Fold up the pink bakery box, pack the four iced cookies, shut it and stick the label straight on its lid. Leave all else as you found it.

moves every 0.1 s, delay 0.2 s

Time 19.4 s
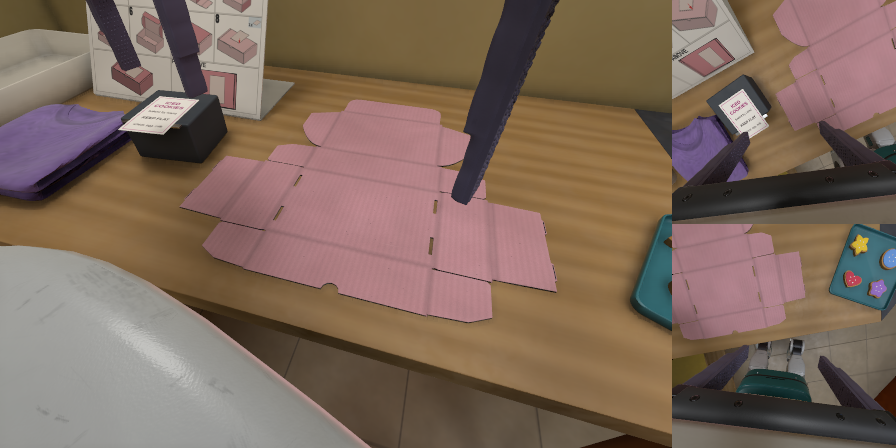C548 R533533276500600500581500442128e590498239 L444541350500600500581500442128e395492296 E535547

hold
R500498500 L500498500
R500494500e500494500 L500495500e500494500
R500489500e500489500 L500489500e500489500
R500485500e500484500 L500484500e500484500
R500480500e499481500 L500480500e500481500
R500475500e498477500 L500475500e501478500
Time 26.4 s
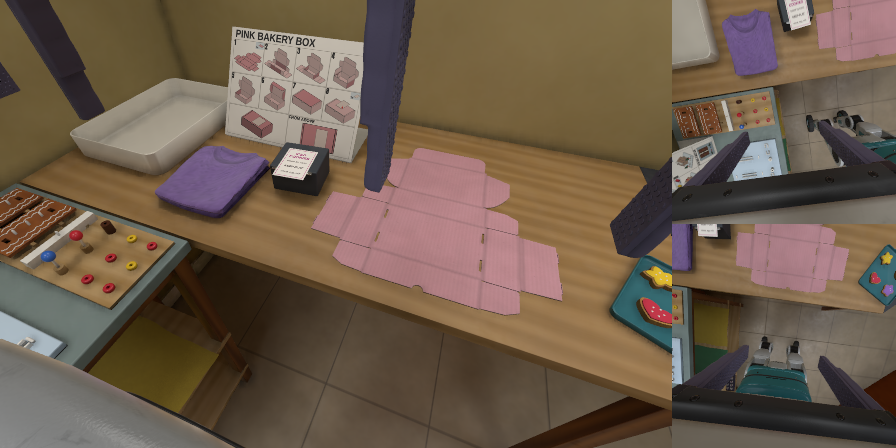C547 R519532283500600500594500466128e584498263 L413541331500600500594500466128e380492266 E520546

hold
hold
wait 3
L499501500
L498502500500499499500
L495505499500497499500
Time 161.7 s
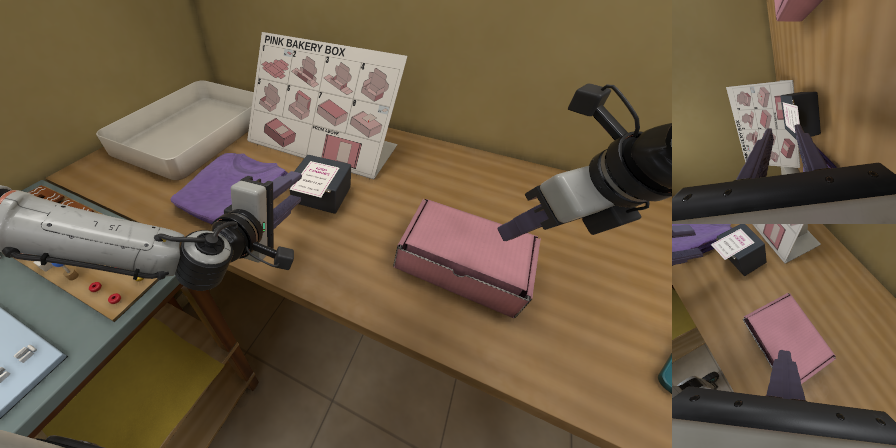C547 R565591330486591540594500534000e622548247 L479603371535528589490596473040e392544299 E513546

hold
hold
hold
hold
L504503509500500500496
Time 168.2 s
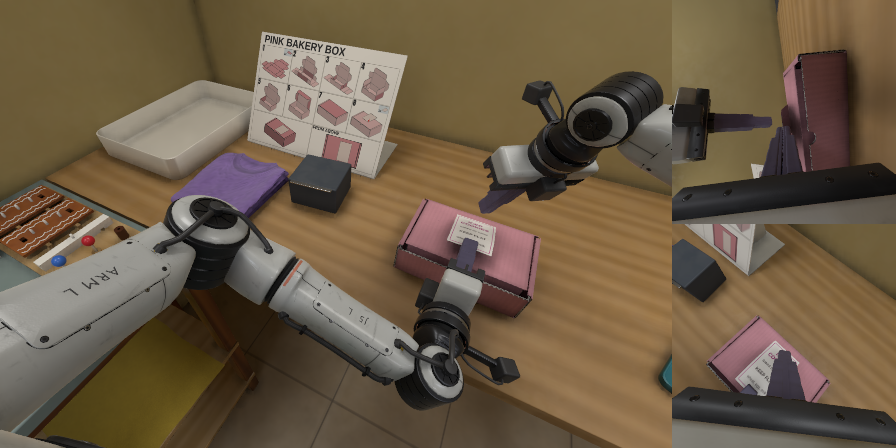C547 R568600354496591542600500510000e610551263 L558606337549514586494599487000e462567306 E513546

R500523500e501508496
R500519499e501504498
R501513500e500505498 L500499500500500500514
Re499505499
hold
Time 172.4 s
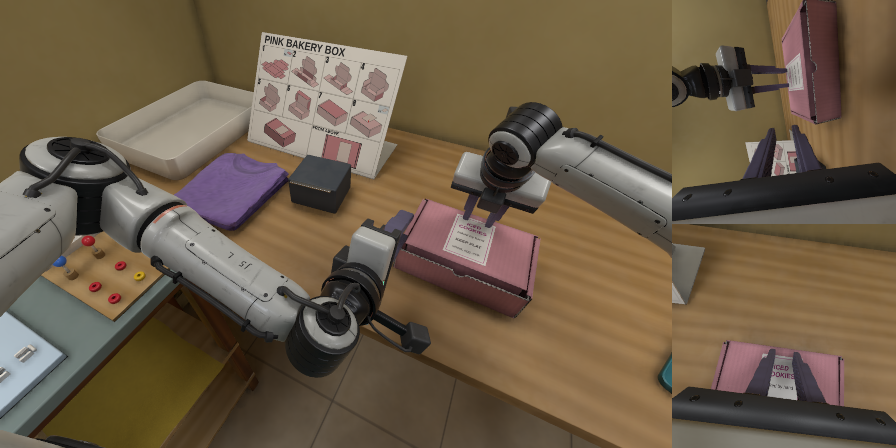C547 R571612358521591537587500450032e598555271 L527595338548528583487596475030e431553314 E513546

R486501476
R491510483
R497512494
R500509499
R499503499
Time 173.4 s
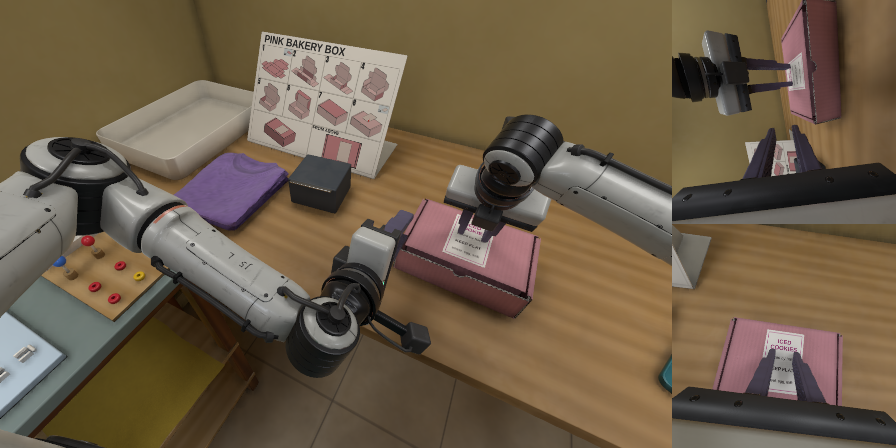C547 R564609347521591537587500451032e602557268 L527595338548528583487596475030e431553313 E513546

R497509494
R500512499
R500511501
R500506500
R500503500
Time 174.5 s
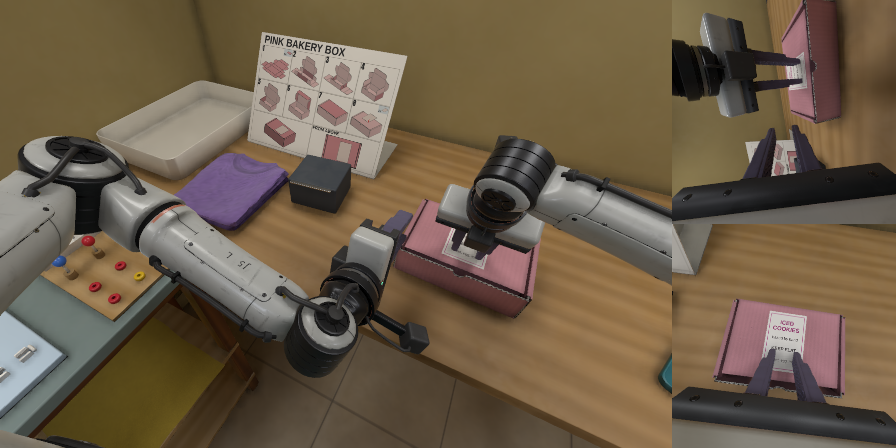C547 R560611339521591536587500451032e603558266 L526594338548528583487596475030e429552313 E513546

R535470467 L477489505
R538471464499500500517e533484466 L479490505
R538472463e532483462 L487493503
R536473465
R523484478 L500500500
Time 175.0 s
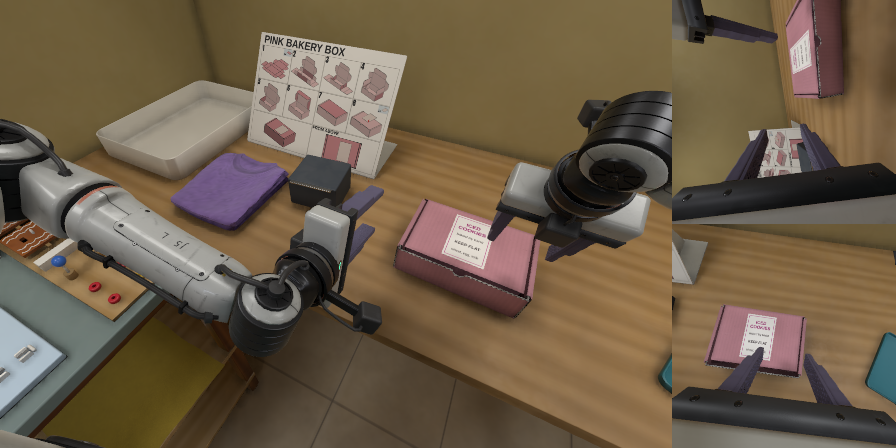C547 R574593326520590537587501451081e617551254 L513588341548528583487596475059e414546311 E513546

R508495492
hold
hold
hold
hold
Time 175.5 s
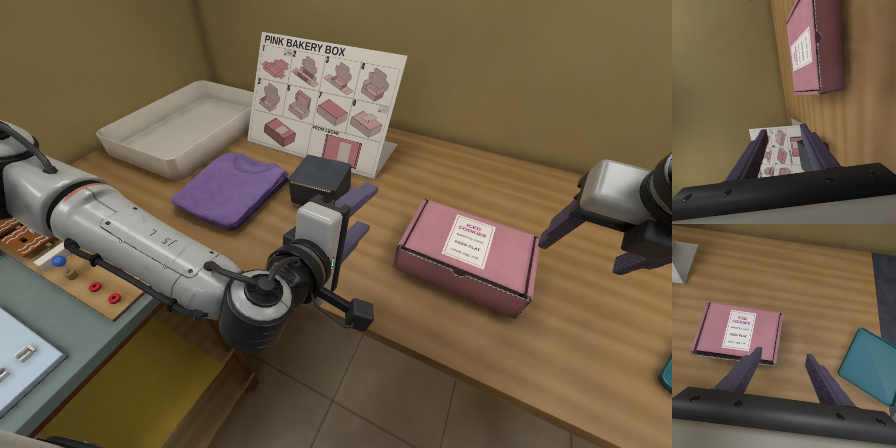C547 R584586316521591537587500451080e624546243 L512588341548528583487596475059e413545311 E513546

L500500500
hold
L500499499
hold
hold
hold
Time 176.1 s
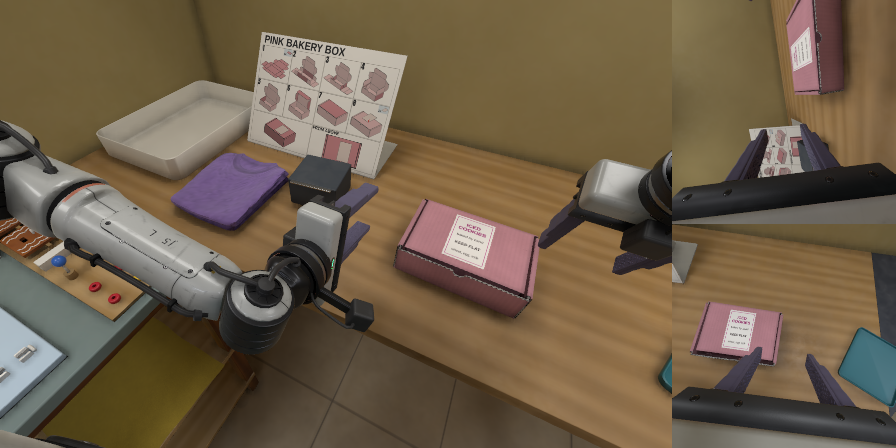C547 R584586316521591537587500451080e624546244 L512587341548528583487596475059e413545311 E513546

hold
hold
hold
hold
hold
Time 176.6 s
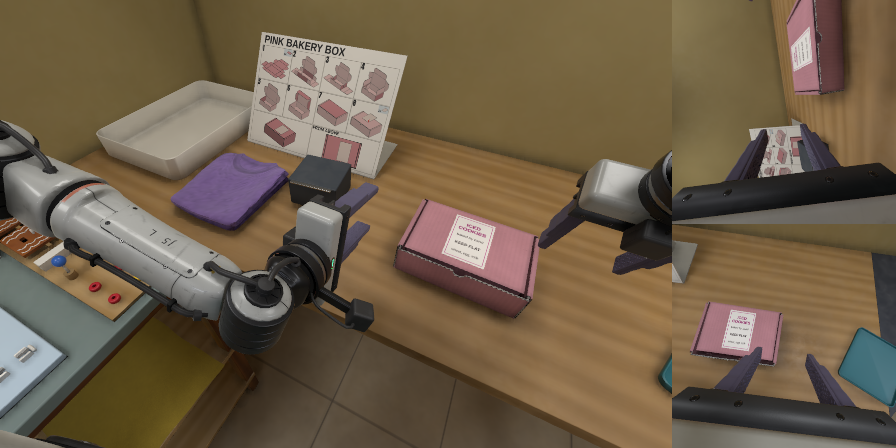C547 R584586316521591537587500451080e624546244 L512587341548528583487596475059e413545311 E513546

hold
hold
hold
hold
hold
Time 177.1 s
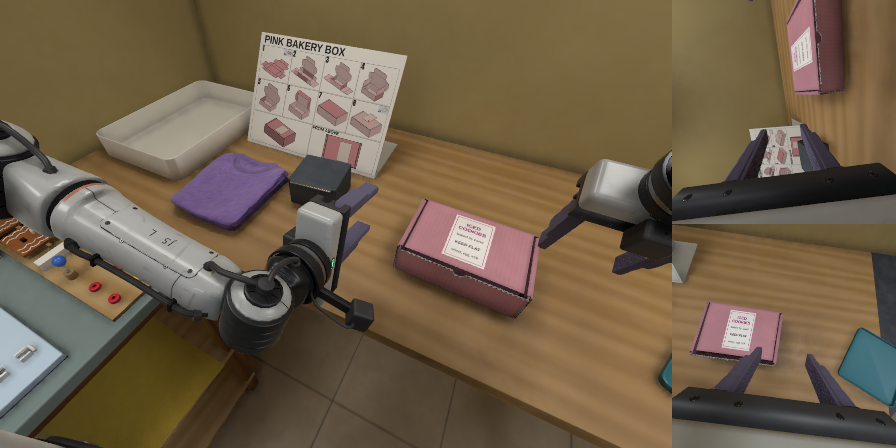C547 R584586316521591537587500451080e624546244 L512587341548528583487596475059e413545311 E513546

done
